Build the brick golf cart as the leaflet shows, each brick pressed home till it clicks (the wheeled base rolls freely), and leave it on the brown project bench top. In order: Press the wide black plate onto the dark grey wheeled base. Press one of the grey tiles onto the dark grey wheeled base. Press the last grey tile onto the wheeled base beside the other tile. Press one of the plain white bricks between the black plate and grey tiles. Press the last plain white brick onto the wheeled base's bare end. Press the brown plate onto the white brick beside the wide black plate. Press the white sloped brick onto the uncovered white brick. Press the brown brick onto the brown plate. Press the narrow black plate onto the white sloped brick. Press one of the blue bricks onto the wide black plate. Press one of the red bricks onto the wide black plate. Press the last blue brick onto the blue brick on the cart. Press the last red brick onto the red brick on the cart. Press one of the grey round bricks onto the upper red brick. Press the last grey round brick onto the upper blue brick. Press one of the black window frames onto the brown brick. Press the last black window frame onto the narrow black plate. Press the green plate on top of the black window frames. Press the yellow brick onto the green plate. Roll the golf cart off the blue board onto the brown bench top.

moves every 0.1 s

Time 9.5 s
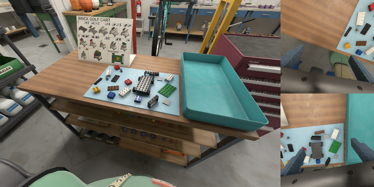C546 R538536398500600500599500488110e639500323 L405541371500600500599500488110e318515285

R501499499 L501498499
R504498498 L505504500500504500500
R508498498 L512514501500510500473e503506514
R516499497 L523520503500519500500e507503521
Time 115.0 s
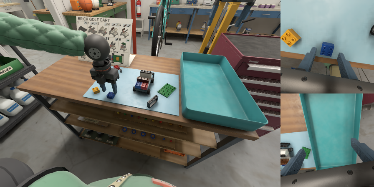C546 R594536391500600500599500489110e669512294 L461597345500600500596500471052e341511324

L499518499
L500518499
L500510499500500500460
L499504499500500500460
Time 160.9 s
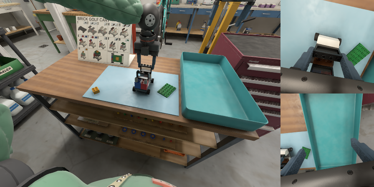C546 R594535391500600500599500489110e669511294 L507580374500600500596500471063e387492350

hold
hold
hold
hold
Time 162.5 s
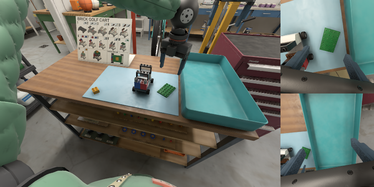C546 R593536391500600500599500488110e668511294 L535574359499600500576500435084e412488356

L507533494
L502532497
L499529499e508517510
L499530499e509517510
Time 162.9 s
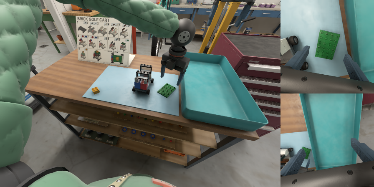C547 R593536391500600500599500489110e668511294 L538590357500600500574500432084e417495360

L499529499e508518510
L499526499e508517509
L498517499
hold
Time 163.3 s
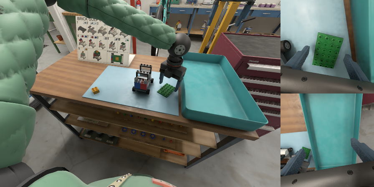C547 R593536391500600500599500489110e668511294 L537600357500600500574500432084e419499363

hold
hold
hold
hold
L499506500
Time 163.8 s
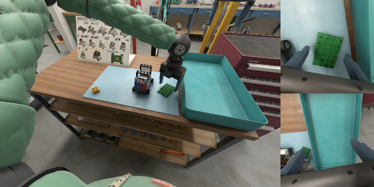C546 R593535391500600500599500488110e668511294 L537600357500600500574500432084e419499363

L499513500
L499513499
L499508499500500500460
L499503499500500500460
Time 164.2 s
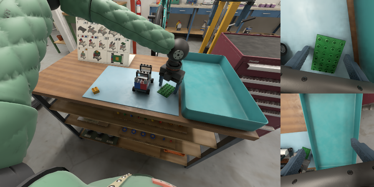C547 R593536391500600500599500489110e668511294 L537605357500600500574500432081e420502364

L499499499500500500460
L499498499500500500460
L499496499501500500490
L499483499501500500490
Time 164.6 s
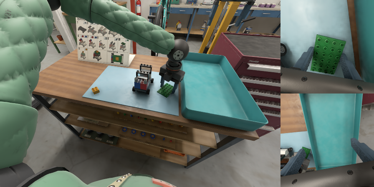C546 R593535390500600500599500489110e668511294 L537605358500600500574500432063e421502365

L499467499500500500490e496489495
L499460499e494486493
L500459499e495487493
L499460499e496488493
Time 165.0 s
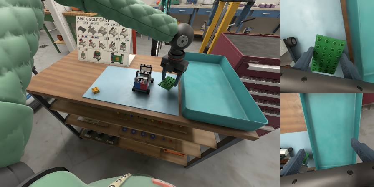C546 R593535390500600500599500488110e668511294 L537590358500600500574500432063e418495361

L498458500e494488493
L489460502500496500500e486488491
L477463505500491500500e476489488
L460473510500485500500e462493486
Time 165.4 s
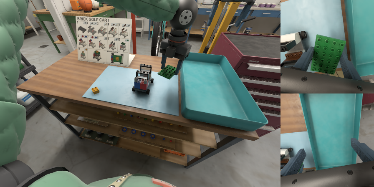C546 R593536391500600500599500488110e668511294 L535575358500600500576500435063e410488355

L448486513500480500500e453499485
L444496514500479500500e453503485
L449501512500480500500e458505486
L462505509500485500500e470507491
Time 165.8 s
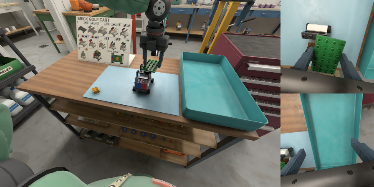C546 R594535391500600500599500489110e669511294 L512571365501600500593500462063e389487347

L476508506500490501500e484508497
L489508503e495507502
L496506500e499505504
L498503498
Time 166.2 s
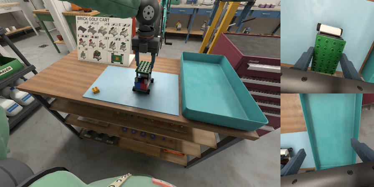C546 R594535391500600500599500488110e669511294 L505574367500600500596500471063e384488346

hold
hold
hold
hold
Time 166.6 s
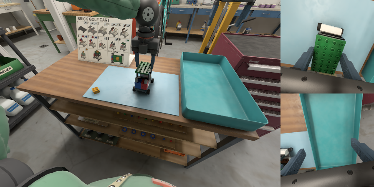C546 R594536391500600500599500489110e669512294 L505575367500600500596500471063e384488346

L500500499
L499503499
L499506499
L499510500
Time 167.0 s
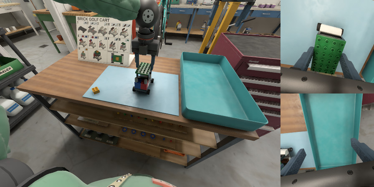C546 R594536391500600500599500488110e669512294 L505576367500600500596500471063e384489346

L499514499
L499514499
L499511499
L499505500
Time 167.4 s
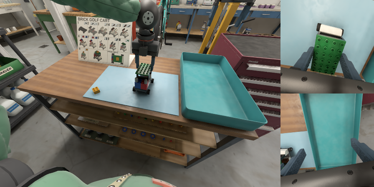C546 R594536391500600500599500488110e669512295 L505577367500600500596501471063e385490348

L499500499
L499499499
hold
hold
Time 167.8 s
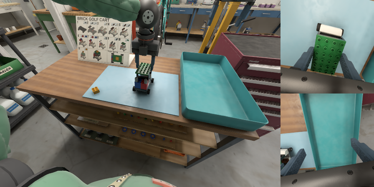C546 R594536391500600500599500489110e669512294 L505576367500600500596501471063e384490347

hold
hold
hold
hold
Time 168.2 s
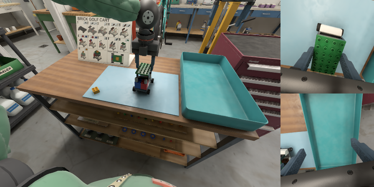C546 R594536391500600500599500489110e669512294 L505576367500600500596501471063e384490347

hold
hold
L499499498500500499510
hold
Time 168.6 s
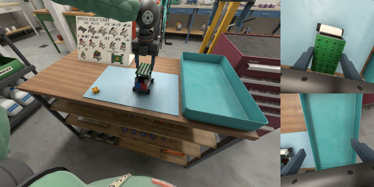C546 R594536391500600500599500489110e669512294 L505576366500600501596500471073e384490347

L499499499
hold
L499494499
L499487499e503496499
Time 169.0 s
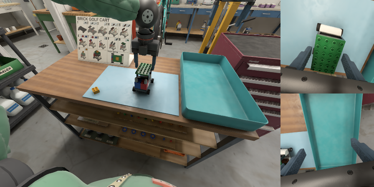C546 R594536391500600500599500489110e669512294 L505575366500600500596500471073e384490346

L493484498500501500500
L484487496500504500500
L470491494500508500479
L455493492500513500500e460515484
